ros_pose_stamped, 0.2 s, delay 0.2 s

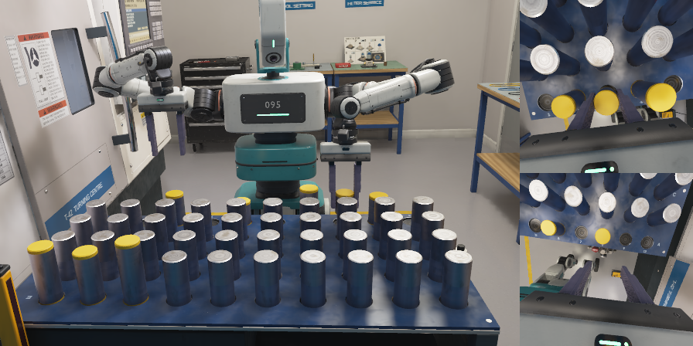R 345 -289 193, 0 0 -100, 0 -100 0, 70. L 419 202 58, 17 0 -99, 0 -100 0, 50. Camera 1624 85 579, -94 -9 -34, -8 100 -4
right_pose: {position: {x: 0.3453, y: -0.2894, z: 0.1934}, orientation: {x: -1.000, y: 0.000, z: 0.000, w: 0.002}}
right_gripper: {position: 0.0696}
left_pose: {position: {x: 0.4192, y: 0.2023, z: 0.0576}, orientation: {x: 0.996, y: -0.001, z: 0.084, w: 0.002}}
left_gripper: {position: 0.0497}

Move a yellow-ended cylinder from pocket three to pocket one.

right_pose: {position: {x: 0.3445, y: -0.2899, z: 0.1935}, orientation: {x: -1.000, y: -0.001, z: 0.000, w: 0.002}}
left_pose: {position: {x: 0.4191, y: 0.2302, z: 0.1423}, orientation: {x: 0.996, y: -0.001, z: 0.087, w: 0.002}}
left_gripper: {position: 0.0357}
